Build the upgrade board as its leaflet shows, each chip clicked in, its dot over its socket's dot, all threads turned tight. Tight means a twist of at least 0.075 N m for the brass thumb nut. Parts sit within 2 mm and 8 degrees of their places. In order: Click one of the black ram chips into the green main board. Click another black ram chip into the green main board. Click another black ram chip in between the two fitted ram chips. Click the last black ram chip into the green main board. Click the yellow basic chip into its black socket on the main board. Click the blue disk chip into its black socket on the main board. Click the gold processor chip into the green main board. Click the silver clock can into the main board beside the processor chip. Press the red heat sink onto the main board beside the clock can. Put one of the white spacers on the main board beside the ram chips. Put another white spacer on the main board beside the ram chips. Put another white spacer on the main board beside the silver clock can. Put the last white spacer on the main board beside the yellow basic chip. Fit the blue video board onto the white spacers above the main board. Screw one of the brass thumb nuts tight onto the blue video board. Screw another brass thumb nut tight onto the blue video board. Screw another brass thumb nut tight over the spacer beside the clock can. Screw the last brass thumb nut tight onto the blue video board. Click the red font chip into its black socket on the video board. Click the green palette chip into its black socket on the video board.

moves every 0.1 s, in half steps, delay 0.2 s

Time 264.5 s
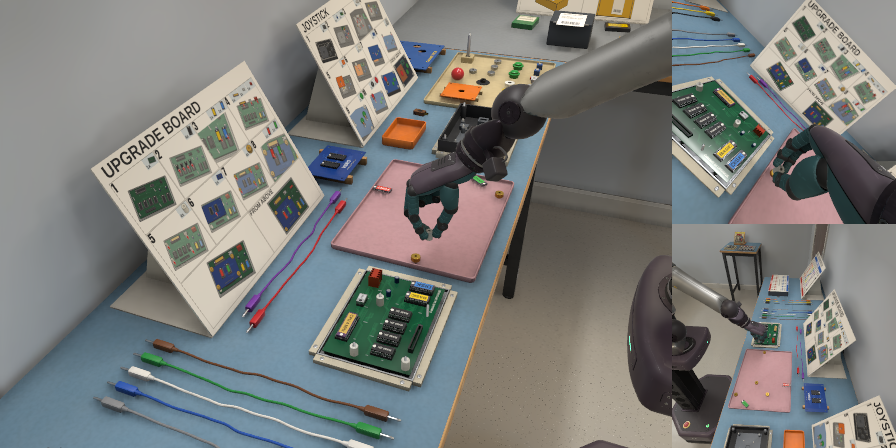C535 R532649457500600500402500519003t515536625i524555625m507553626r490543556l478542551e627546432

R491520382500490500500
R492526408
R496532434
R498528462498498500500
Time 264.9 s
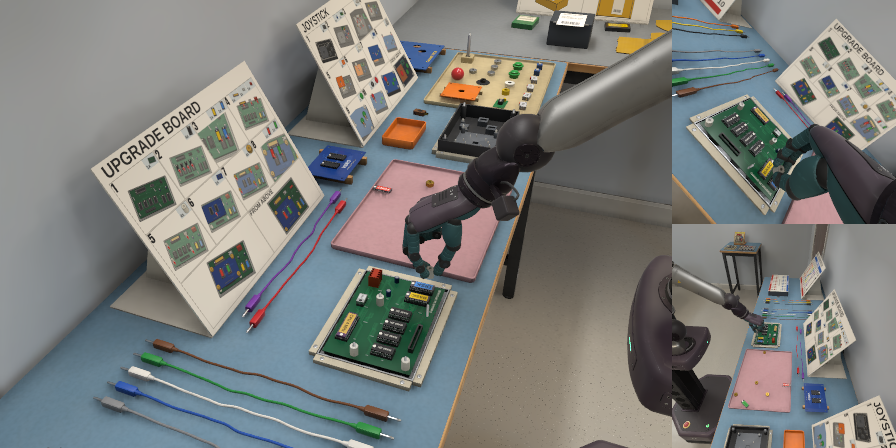C535 R530652440501600500401500514003t515536625i524555625m507553626r490543556l478542551e627546431

R501524482t500509497i499496499
R502514494
hold
hold
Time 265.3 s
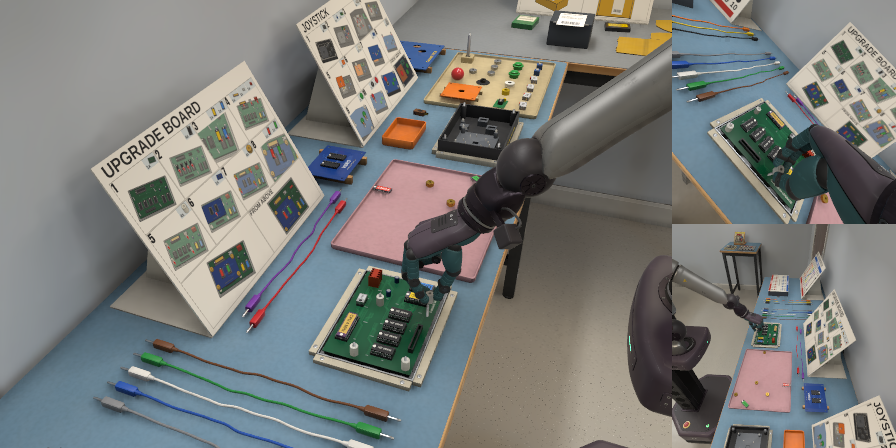C535 R530657435501600500401501513003t515536624i524555626m507553626r490543556l478542551e624547429

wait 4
R502500502
R502500504
hold
hold
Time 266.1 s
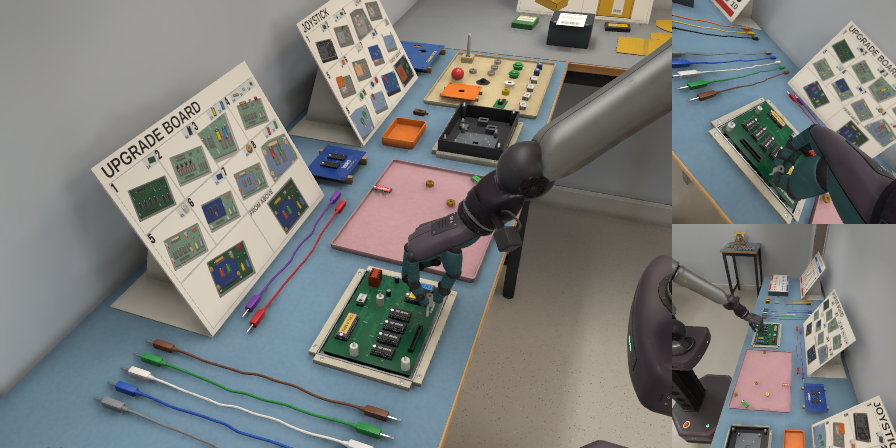C535 R530657435501600500401501513003t515536624i524555626m507553626r490543556l478542551e623547429

hold
R500498504500500502500
R498498508
R498498508
hold
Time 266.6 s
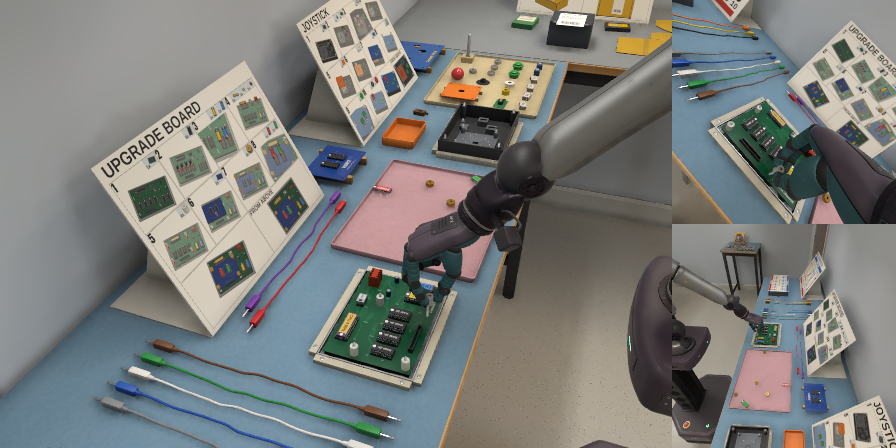C535 R530657436500600500401500513003t515536624i524555626m507553626r490543556l478542551e623547430

R500500502
R500502502
hold
hold
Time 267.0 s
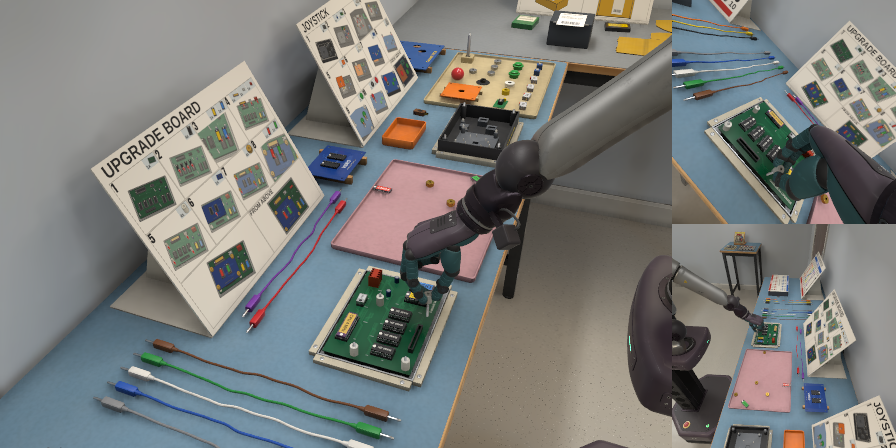C535 R529657436500600500401500513003t515536624i524555626m507553626r490543556l478542551e623547430

hold
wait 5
R502502500502500500500
hold
R502504500
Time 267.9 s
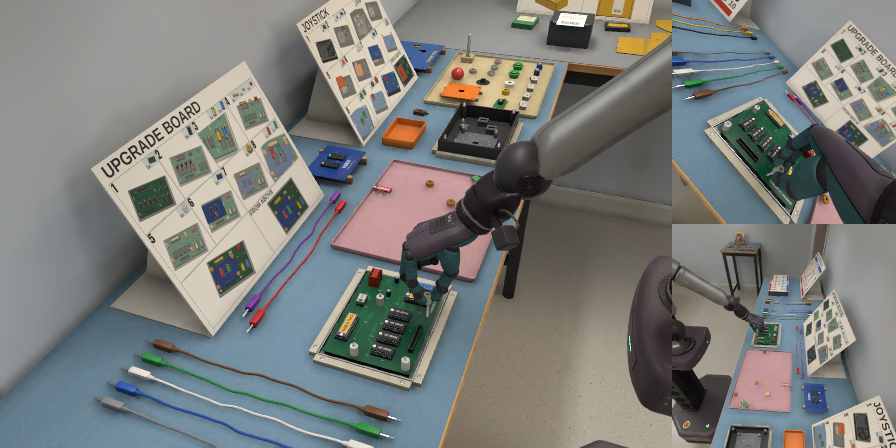C535 R529657436500600500401500513003t515536624i524555626m507553626r490543556l478542551e622547430

hold
R502504502
hold
R502504502
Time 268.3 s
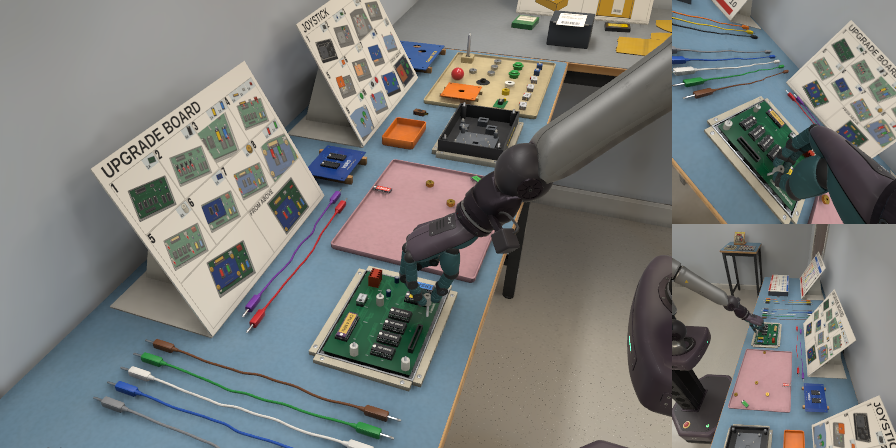C535 R529658436500600501401500513003t515536624i524555626m507553626r490543556l478542551e622547429

hold
R502504500
hold
R502504500
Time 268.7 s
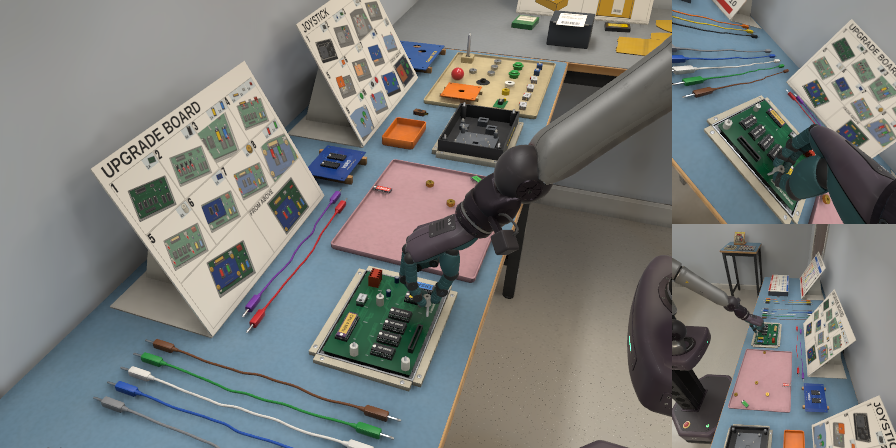C535 R529659436500600501401500513003t515536624i524555626m507553626r490543556l478542551e621547429

R502498502
hold
hold
hold
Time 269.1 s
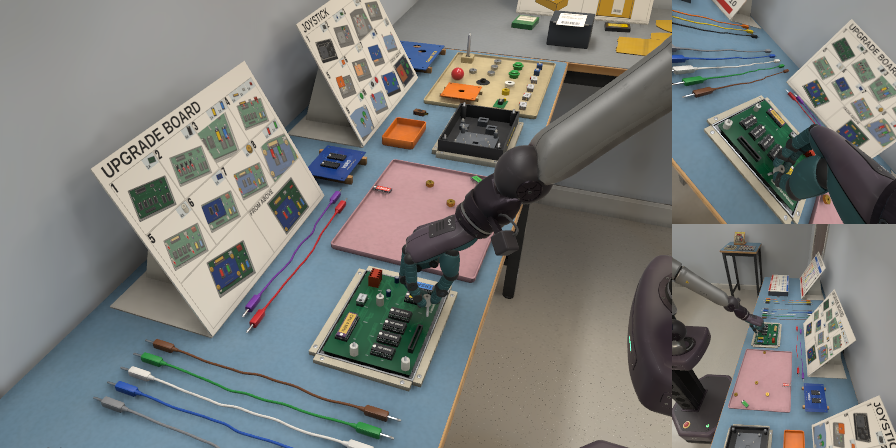C535 R529659436500600501401500513003t515536624i524555626m507553626r490543556l478542551e621547429

hold
hold
R502500500
R504502500498500500500
hold
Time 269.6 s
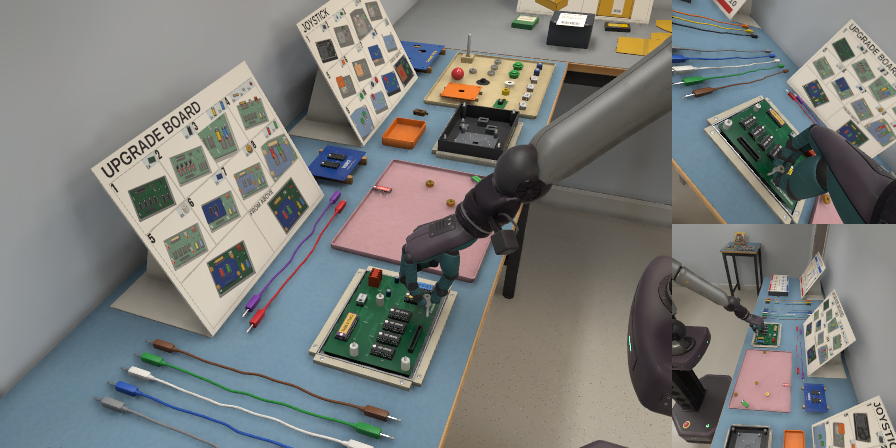C535 R529659436500600501401500513003t515536624i524555626m507553626r490543556l478542551e621547429

R502504502
hold
R500502502t501509497m499494497
R502502502
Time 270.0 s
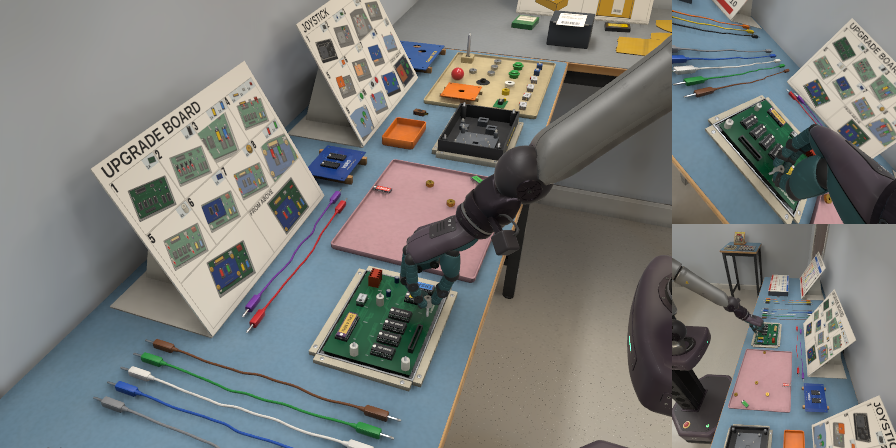C535 R529659436500600500401500513003t515536624i524555626m507553626r490543556l478542551e621547429

hold
R502504502
hold
R502504502t500508498i500497499m499496498
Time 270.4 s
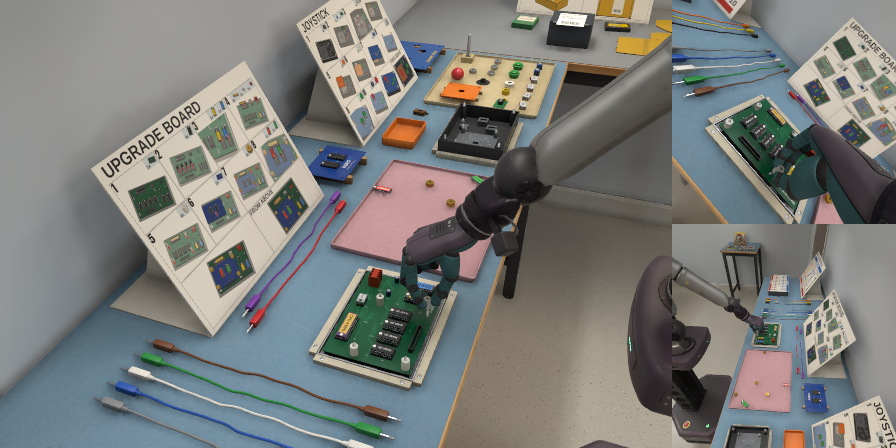C535 R529660436500600500401500513003t515536624i524555626m507553626r490543556l478542551e621547429

R502506500t500506498r500500501l500499501
R502508502r500500502l501499502
R502512500i499497499m500498499
R500512502
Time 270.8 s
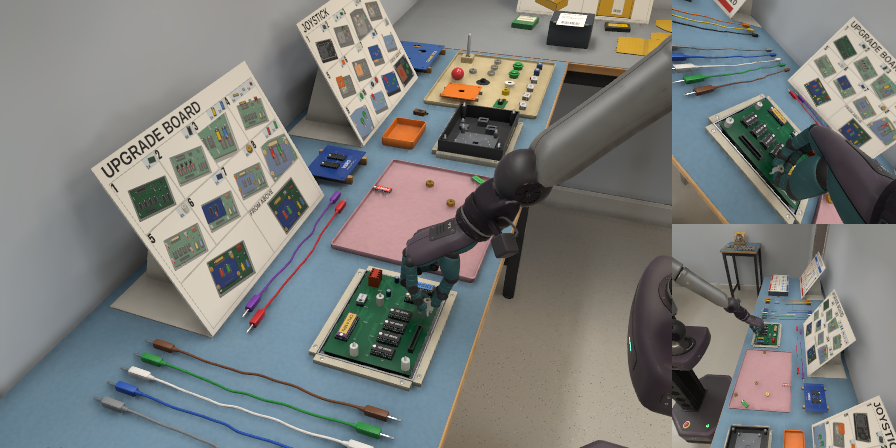C535 R529661436500600500401500513002t515536624i525555626m506551625r490542557l478541552e620547429

R500514502
R500512502
R502510502t500508498
R502508502i499496499
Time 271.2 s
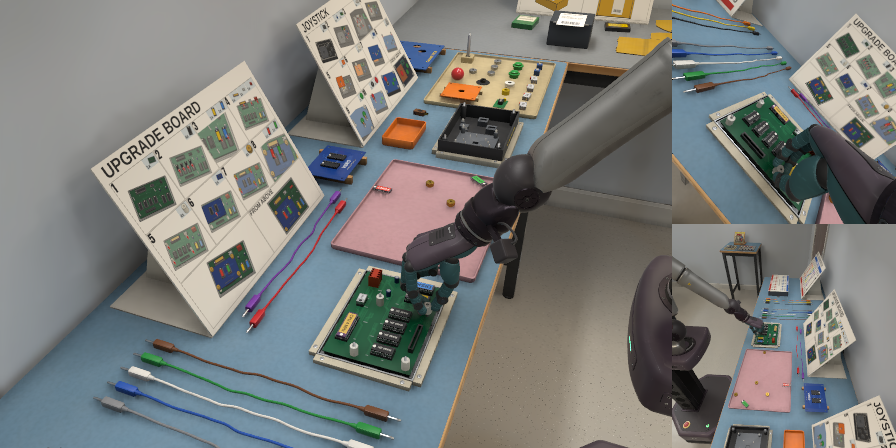C535 R529663436500600500401500513002t515536624i524555626m506551625r490542558l479541553e618547429

R500506502t500509497
Rt500509497i498495498m500498499r500500499l500500499
hold
Rr500501498
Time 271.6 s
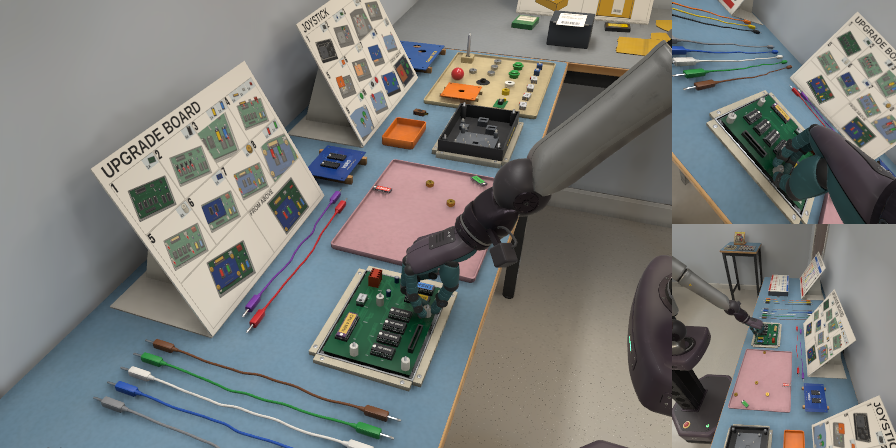C535 R529664436500600500401500513002t515536624i524554626m506551625r490542558l479541552e617548429

hold
hold
Rt500505499i500498499m500499500
Rt500501500i501500500m500500501r500499501
Rt500498500i500502500m500502500
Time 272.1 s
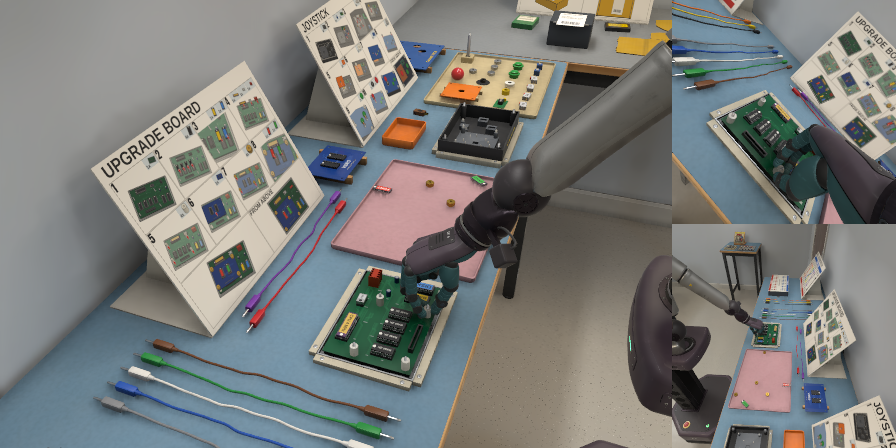C535 R529664436500600500401500513002t515536624i524555625m506551625r490543556l478541551e616548429

Rt500496500i500504500m500505500
Rt500493500i500509500m500512500r500499502l500499501
Rt500493500i499509500m500512500r500500504l501498503
Rt500498500i499505500m500507500r500499503l500498505
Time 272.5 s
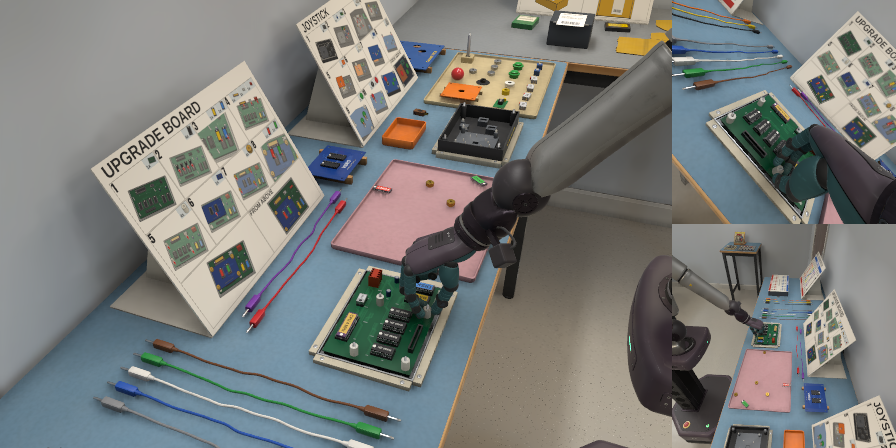C535 R529664436500600500401500513011t515532624i524559625m506556625r490542557l478541552e616548429

Rr500497504l500500504
Rr500498504l500500503
hold
Rr500500502l500500502
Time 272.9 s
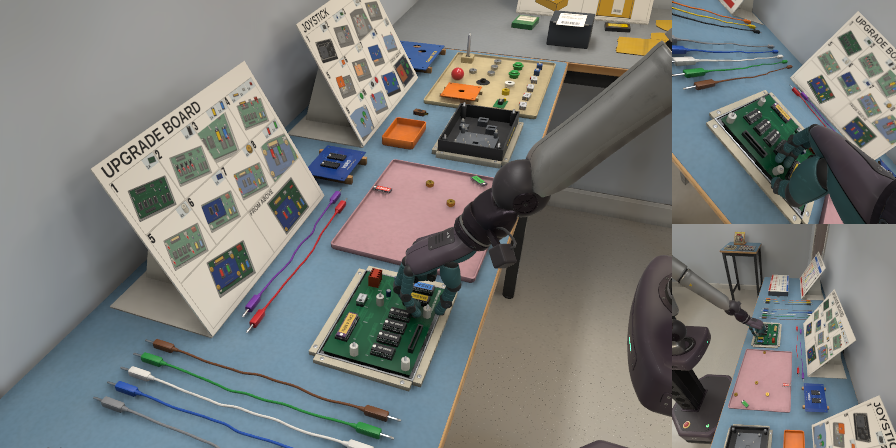C535 R529664436500600500401500513019t515529624i523562625m506563625r491540562l478539556e616548429

Rr500500502l500500502
Ri501502501
hold
R502496500r500501501
R502484500i500503500
R502470500
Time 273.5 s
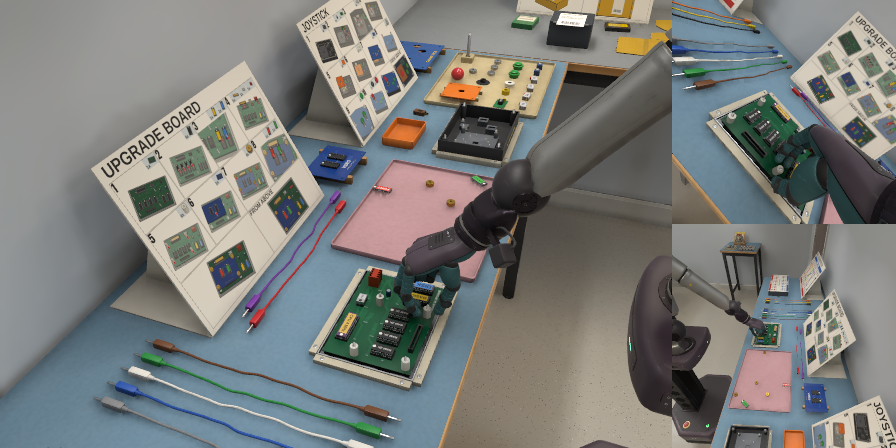C535 R529664436500600500401500513018t515530624i524562625m506563625r490539565l478539559e616548429

R502462500
R504462502i500499500
R502470502
R502480502
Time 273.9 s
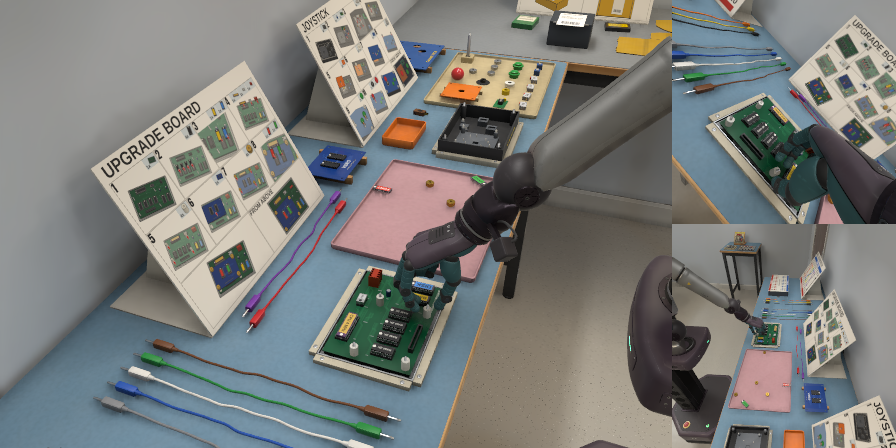C535 R529659436500600500401500513019t515530624i524565625m506563625r491540566l478539559e621547429

hold
hold
hold
hold
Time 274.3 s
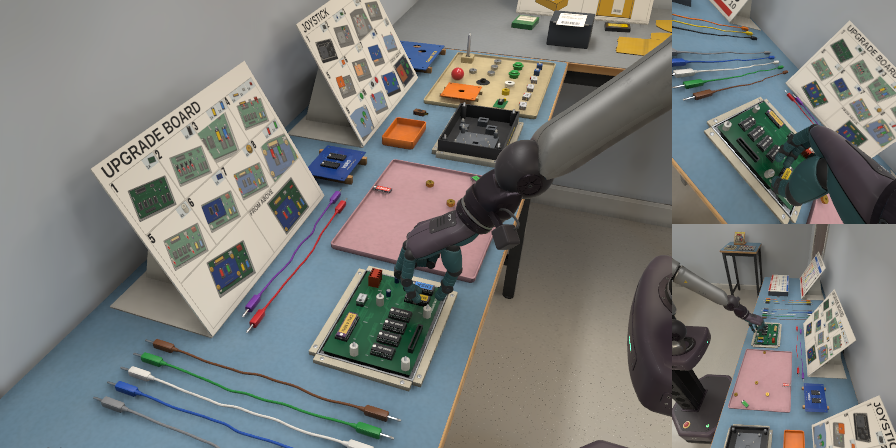C535 R529657436500600500401500513019t515530624i524564625m506563625r491540566l478539559e623547430

Rt500499500i500502500m500501500
Rt500491502i500512503m500507502r499499505l501499501
Rt500476502i499527502m500521503r499502525l502497513
Rt500465499i498535499m499534501r497526550l499509538
Rt501467497i497530496m498535499r495553551l493541548
Rm498524497r497564530l491562531
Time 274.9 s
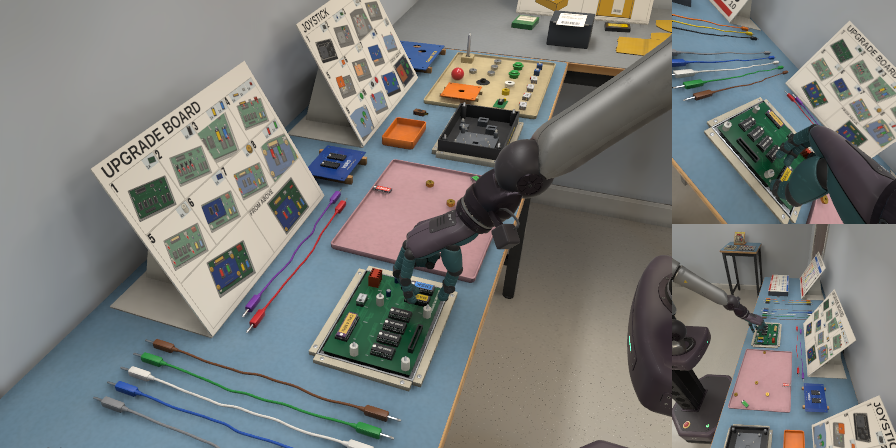C535 R529657436500600500401500513061t514509627i523588628m506582628r489541592l480536574e623547430

Rr500540507l494556507
Rt500497499r502521498l498528495
Rm500501500r501508498l501512495
hold
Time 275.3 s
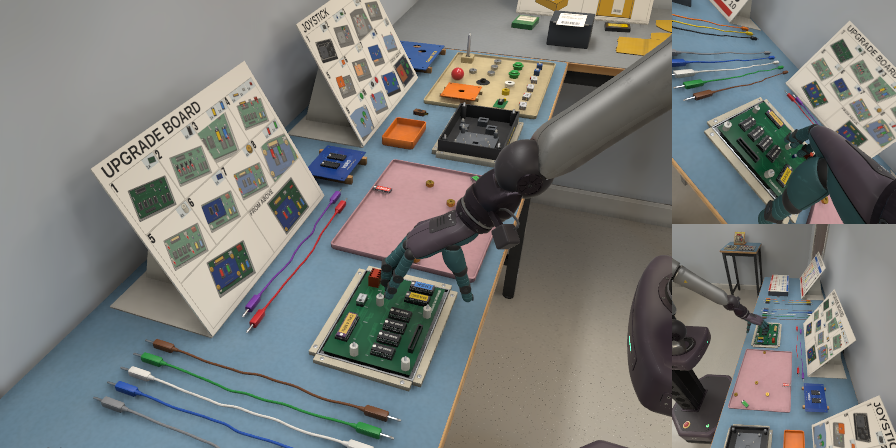C535 R529657436500600500401500513096t515488623i521605624m504606625r487600623l471597606e623547430

R502492502
R502482502
R507476516
R512476533
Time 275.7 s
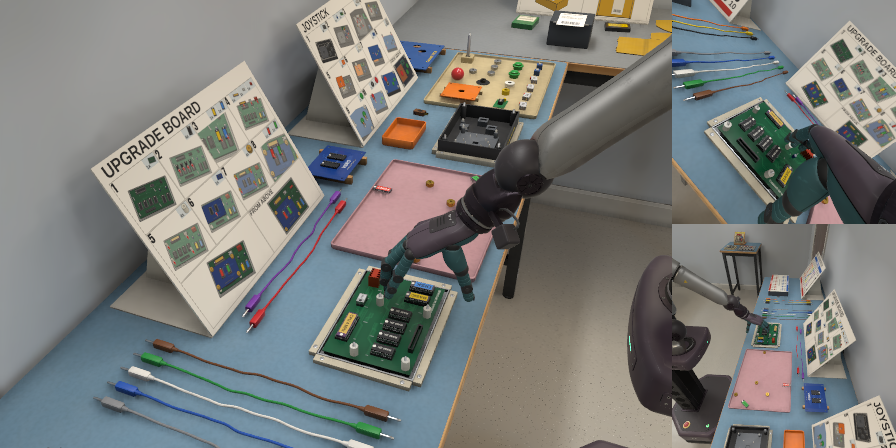C535 R529656436500600500401500513096t515488623i521606624m504606625r487607621l472604603e624547430

R520478561500502502500
R525480587500504500500
R529484608500506500500
R530486622500506500500
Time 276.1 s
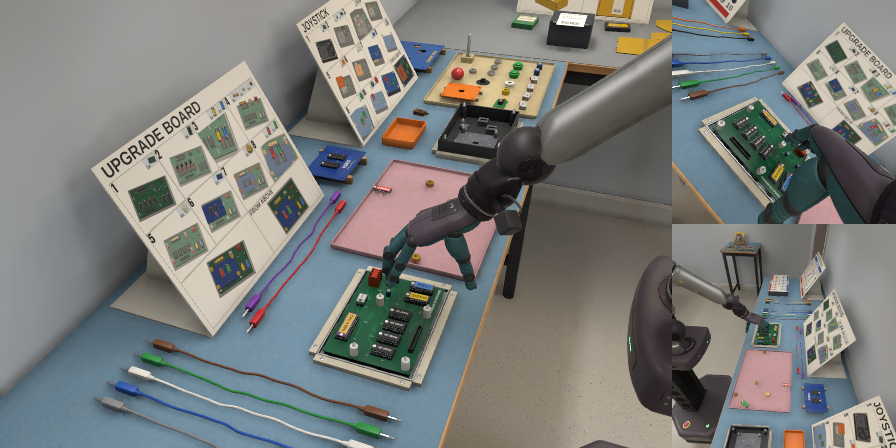C535 R531653442500600500401500513096t515488623i521606624m504606625r487607621l473604603e628546431

R528488631500506500500
R526490635
R520492635500506500500
R516494635500506502500
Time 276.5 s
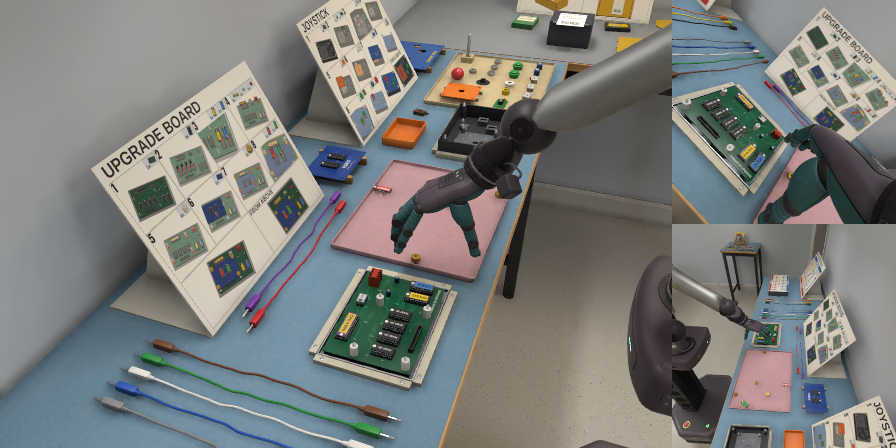C535 R536650464500600500402500517096t515488623i521606624m504606625r487607621l473604603e628546432

R508494636500506502500
R505494638502506500500
R497496638502508500500
R490498637502508500500
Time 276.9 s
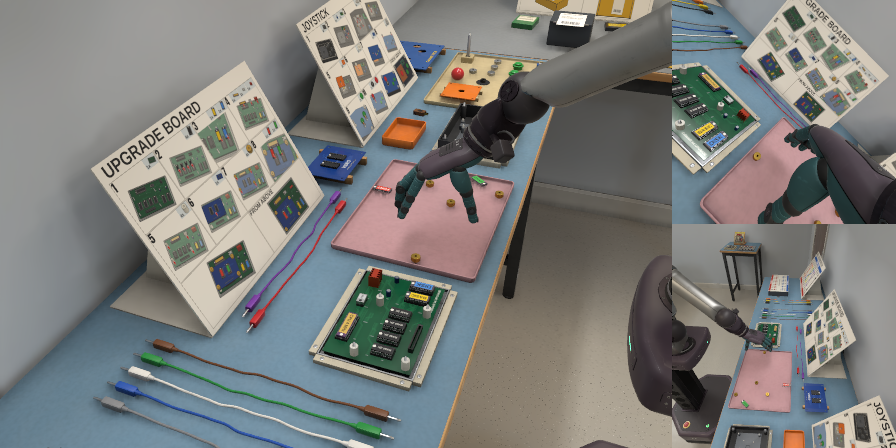C535 R538650486500600499402500521096t515488623i521606624m504606625r487607621l473604603e619547436

R480498633500508500500e417526551
R470500632500508500500e413532555
R460500629500510500500
R452502625500510502500
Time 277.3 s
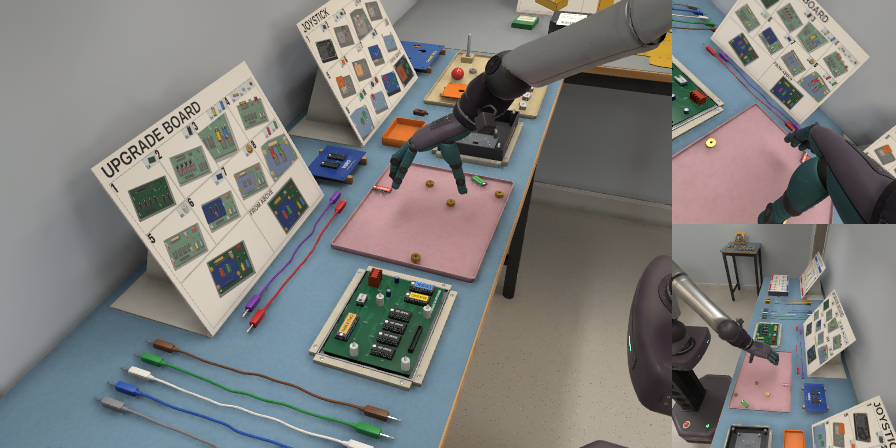C535 R535649508500600499403500525096t515488623i521606624m504606625r487607621l473604603e606551444

R439502620500510502500
R431504614502508502500
R418506605502508500500
R410508598502508500500
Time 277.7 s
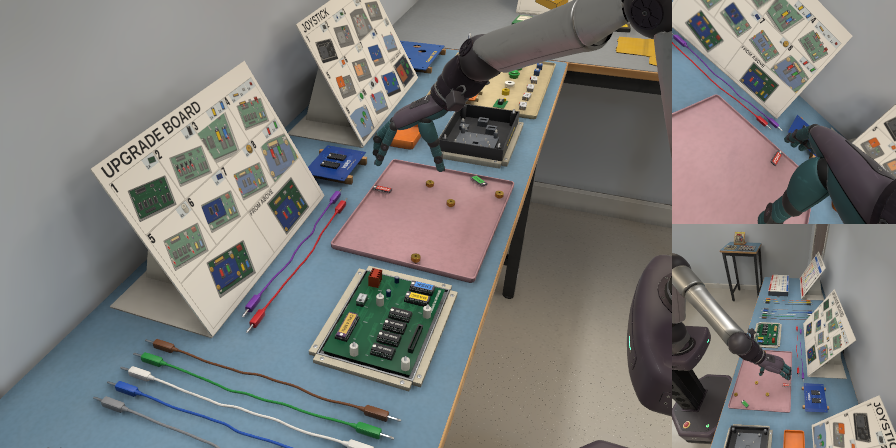C535 R525650528500600499405500530096t515488623i521606624m504606625r487607621l473604603e593559455

R401510588500510500500
R395512581500510502500e421592555
R396514569500508502500
R403518556502506502500
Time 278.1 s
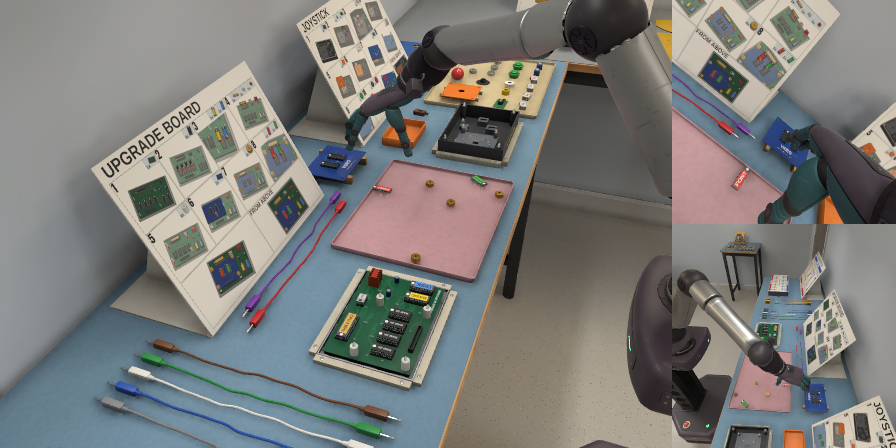C535 R510651543500600499406501535096t515488623i521606624m504606625r487607621l473604603e580572466

R420522541502506502500
R444526528
R467524514
R484520505
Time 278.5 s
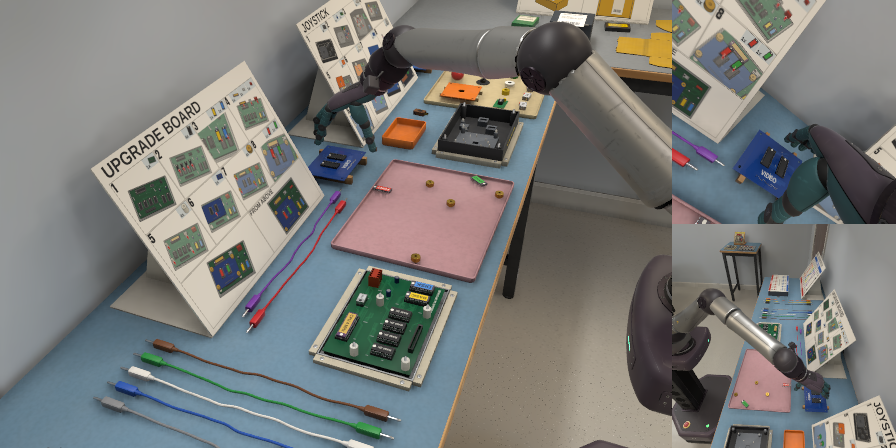C535 R497654551500600499407500538096t515488623i521606624m504606625r487607621l473604603e571586473

R494512500
R500506500
hold
hold
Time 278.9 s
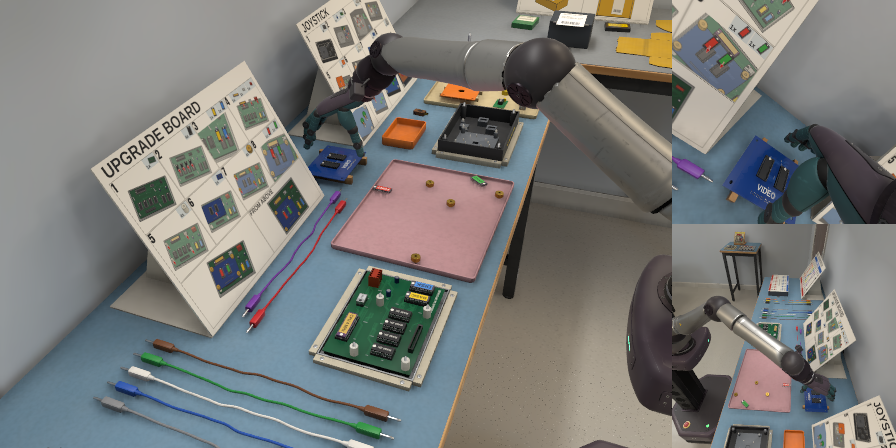C535 R494658552500600500408500538096t515488623i521606624m504606625r487607621l473604603e570588474

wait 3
R502498498
hold
R502496496
hold
R502498498
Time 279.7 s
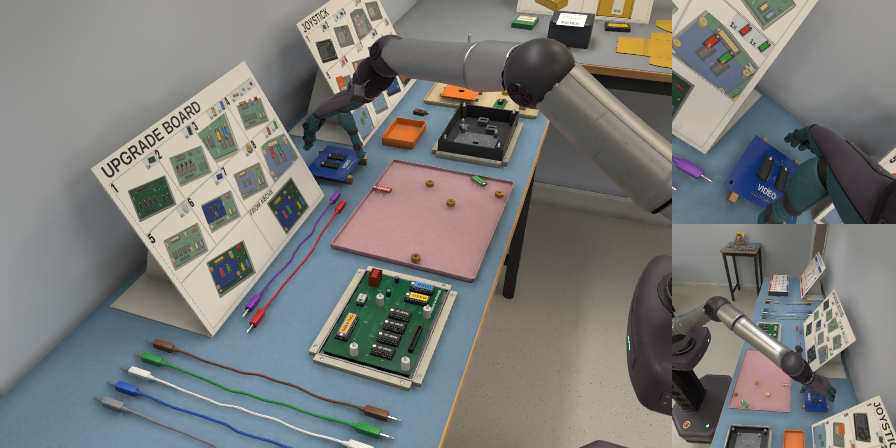C535 R494658552500600500408500538096t515488623i521606624m504606625r487607621l473604603e570588474

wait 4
R502500498
R502506500
R502510500
R502514500
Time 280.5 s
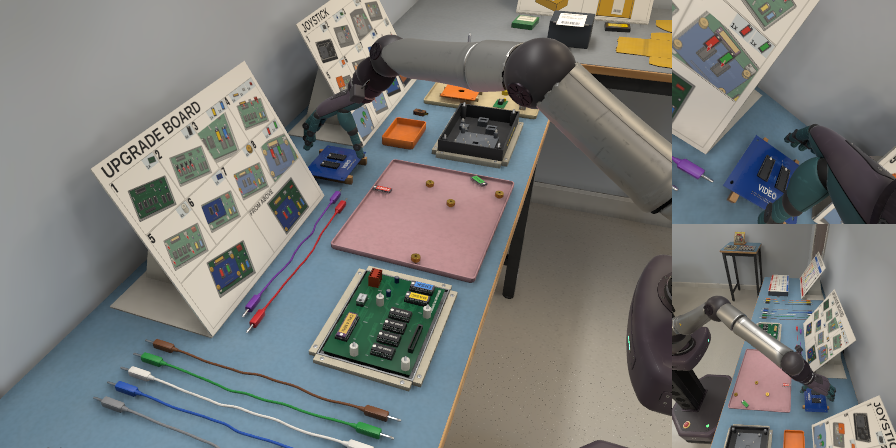C535 R494658552500600500408500538096t515488623i521606624m504606625r487607621l473604603e570588474

R504514500
R504514498
R504514498
R502514498
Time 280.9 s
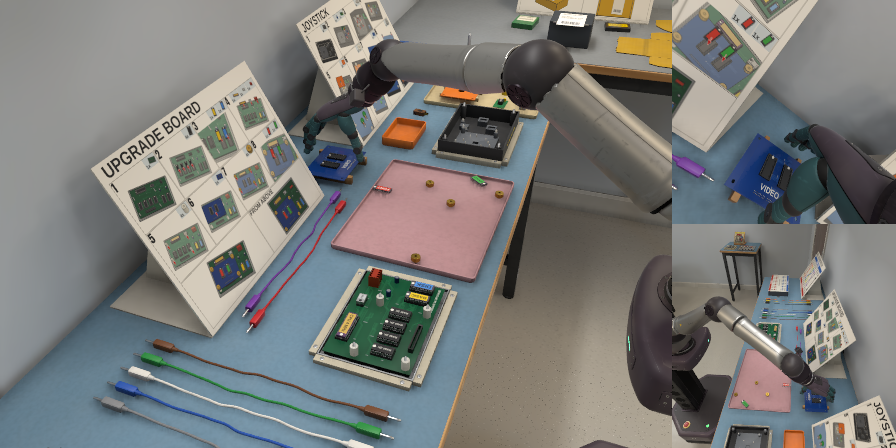C535 R494661552500600500408500538096t515488623i521606624m504606625r487607621l473604603e570589474

R502512500
R502512500
R502512500
R502514500
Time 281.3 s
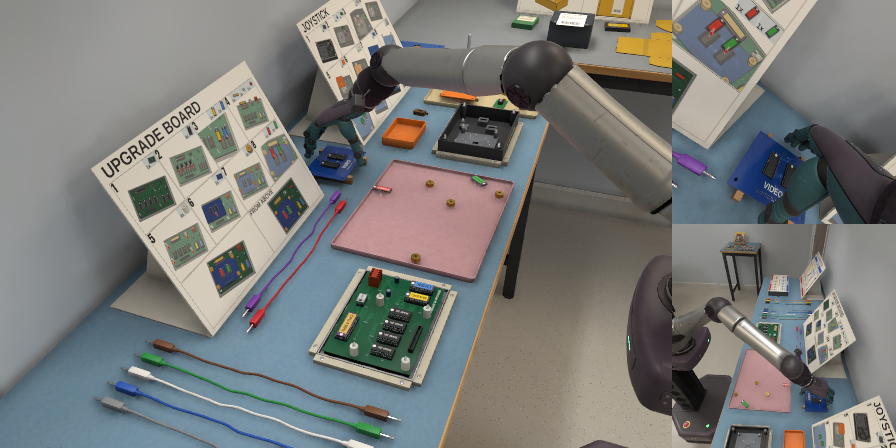C535 R494663552500600500408500538096t515488623i521606624m504606625r487607621l473604603e570589474

R502512500
R502510500
hold
hold
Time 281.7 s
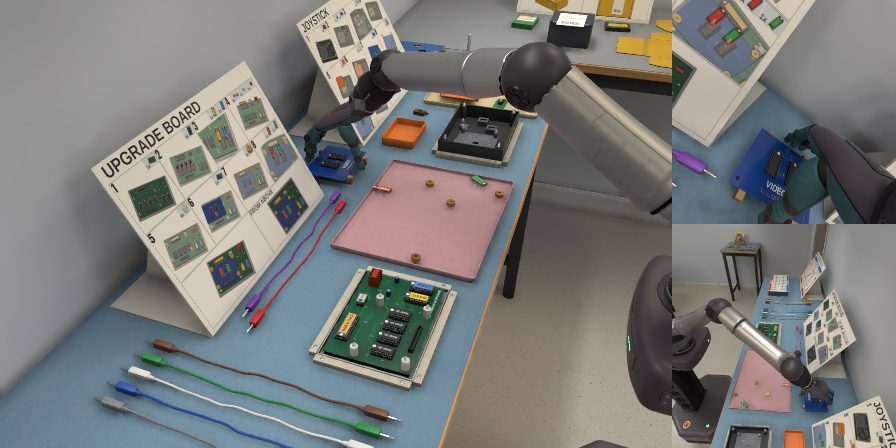C535 R494665552500600500408500538096t515488623i521606624m504606625r487607621l473604603e570590475

hold
Rt500510501i500492501m500495500r500494500l500496502
hold
Rt500509501i500493501m500495500r500494500l500496502
Rt500501500i500499500m500495500r500494500l499495502
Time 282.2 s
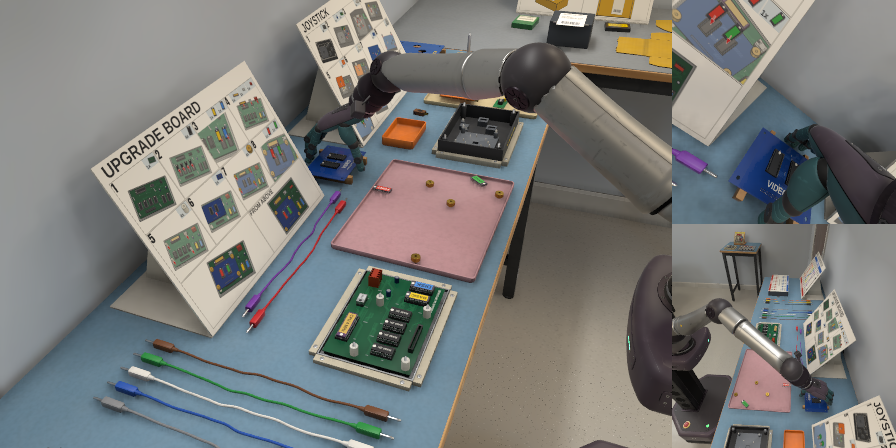C535 R494666552500600500408500538095t515493624i521601625m504604625r487604621l473601604e570590475

Rm500495500r500494500l499495502
Rm500495500r500494500l499495502
Rt500506501i500498501m500501500r500499501l499503499
Rt499512502i500496501m500501500r500498501
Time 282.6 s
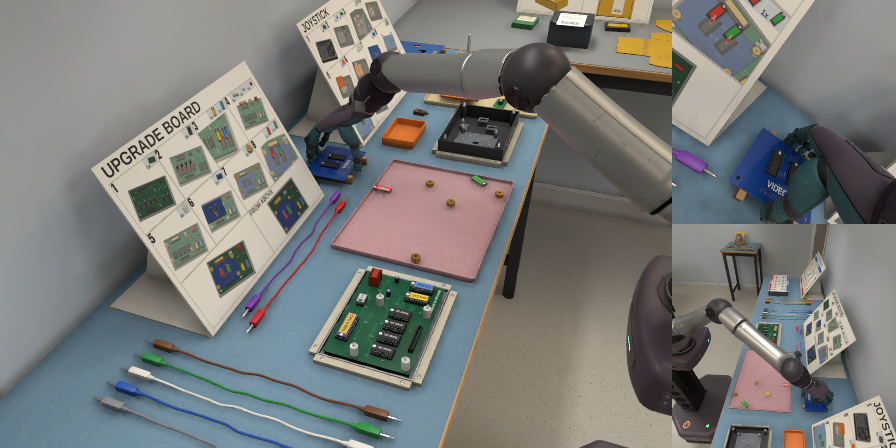C535 R494666552500600500408500538090t516494624i521599625m504599625r487598621l473591609e570590475

Rt499515502i500495501m500500501l500505498
Rt499513501i500494501m500497500r500499500
Rt499511501
hold
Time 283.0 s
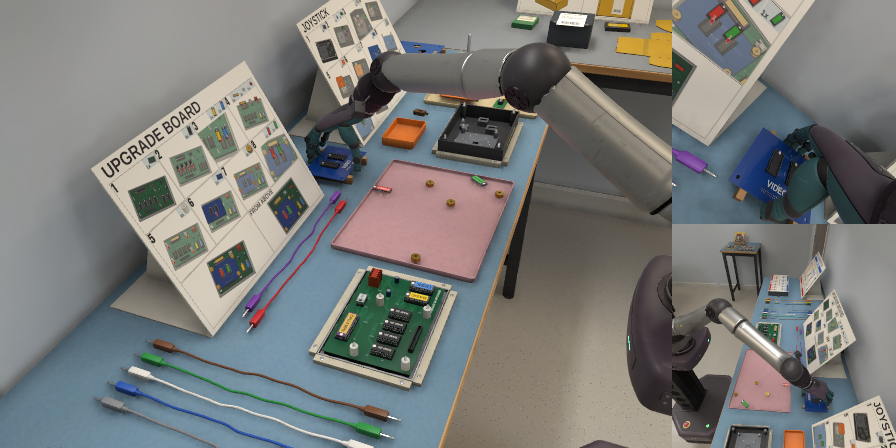C535 R494666552500600500408500538088t515496624i521599625m504599626r487599621l472594607e570590475

Rr501498500
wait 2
R502488498
R502476498
R508460496
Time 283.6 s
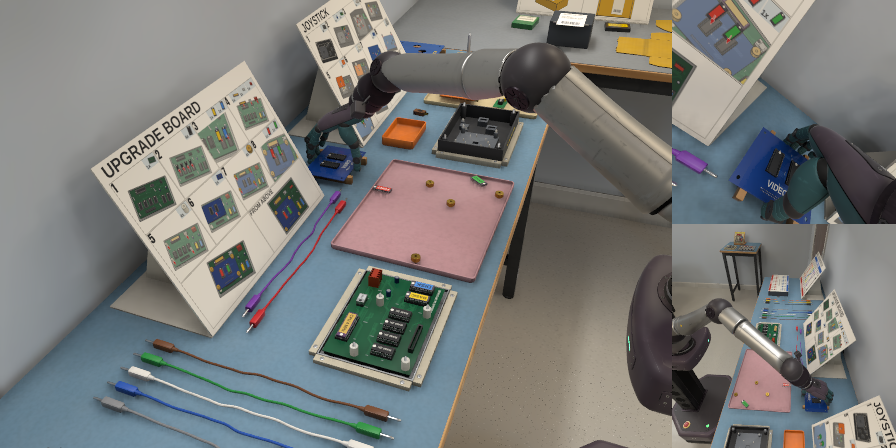C535 R494665552500600500408500538088t515496624i521599625m504599625r488599621l473594607e570590475

R517450491t500511501r500497501
R541446479e516454471
R564450466500500498500e529434458
R585454449e545414445
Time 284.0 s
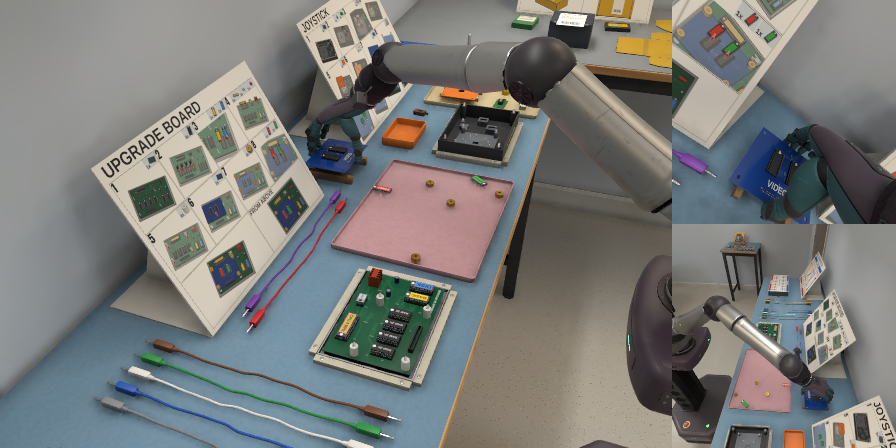C535 R497658550500600500408500538088t515496624i521599625m504599625r488599622l473594607e571586473

R596460432r500499500e558404438
R599468416e566404430
R594474404e570410426
R586480393e573420423
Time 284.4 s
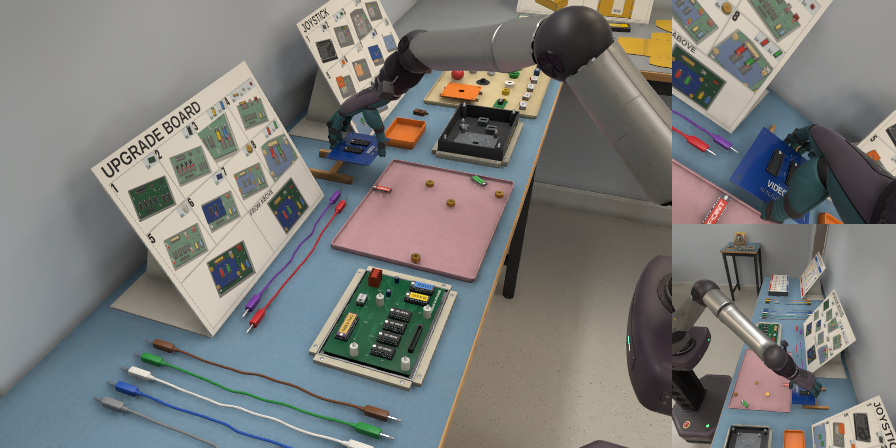C535 R510652542500600500408500538088t515496624i521599625m504599625r488599621l473594607e580571463

R575484385e575428421
R562488376e575438421
R550492373e573446423
R538494367498498500500e574454427
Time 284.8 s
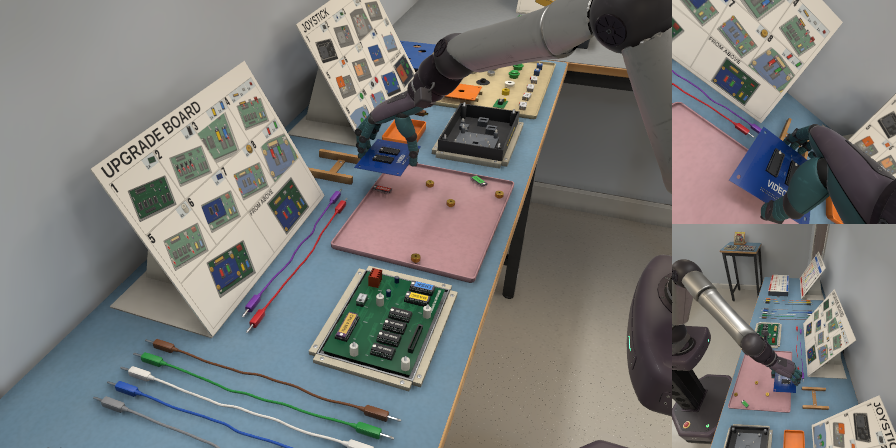C535 R524649521500600500408500538088t515496624i521599625m504599625r488599621l473594607e592558450

R530496366
R520498365
R512500363500498498500
R504500364
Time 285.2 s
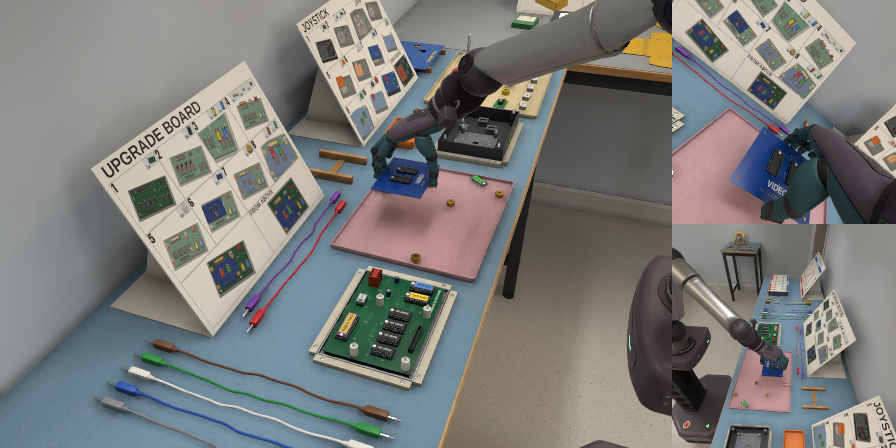C535 R528649499500600500407500538088t515496624i521599625m504599625r488599621l473594607e604551439

R498502364
R494502364
R488504365
R484504365
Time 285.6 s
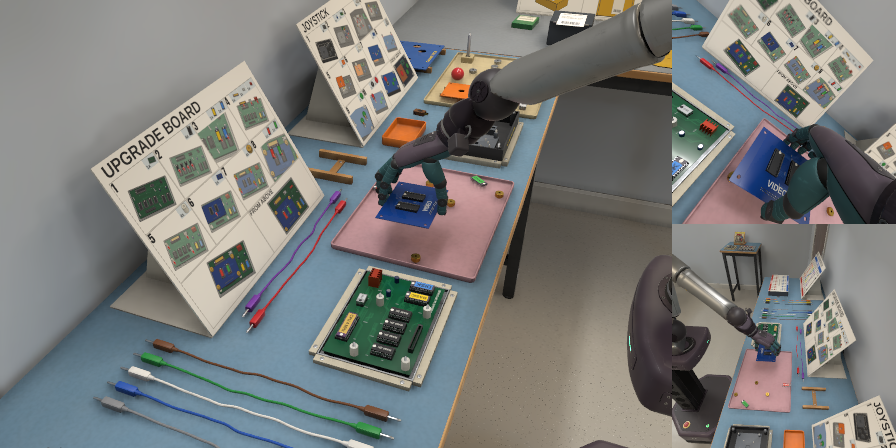C535 R527650477500600500407500537088t515496624i521599625m504599625r488599621l473594607e614548431

R478506365
R476508365e507504445
R472510365e496508434
R470512366e489514425
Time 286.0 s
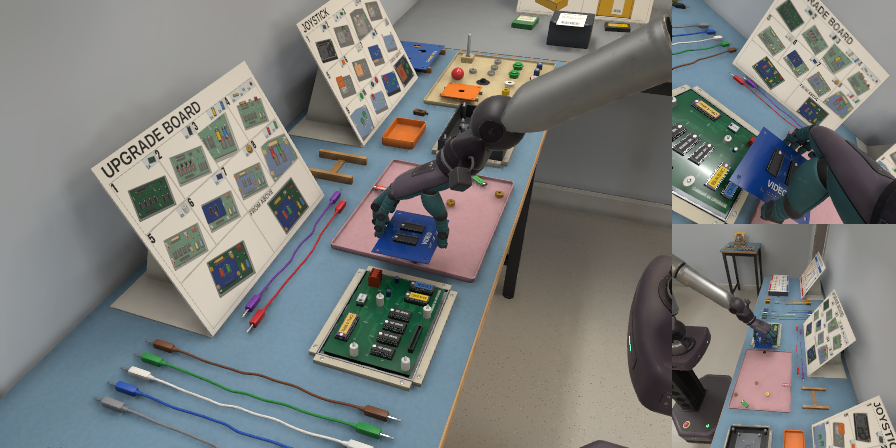C535 R524651458501600500407500537088t515496624i521599625m504599625r488599621l473594607e617548424

R468514368e485518421
R468516378e481522421
R469520394e479522427
R477524419e478522441
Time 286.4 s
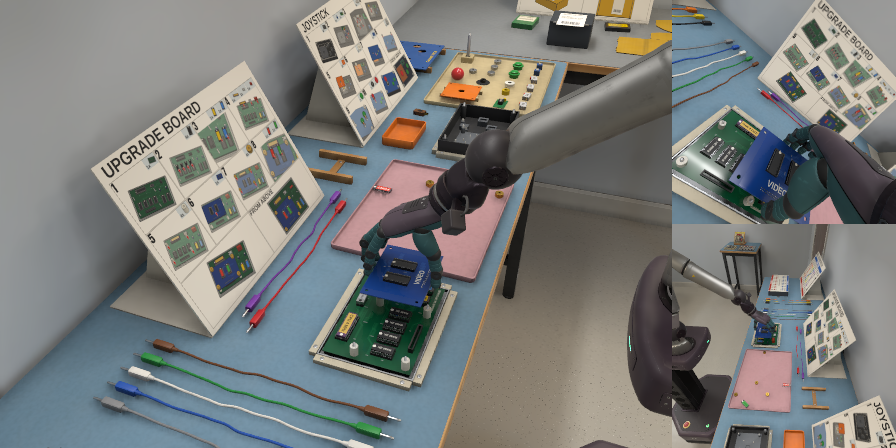C535 R519653437501600500407501537088t515496624i521599625m504599625r488599621l473594607e615550411

R484526443e479518455
R492524468498498500500e482514473
R497520486e485508485
Re492504495
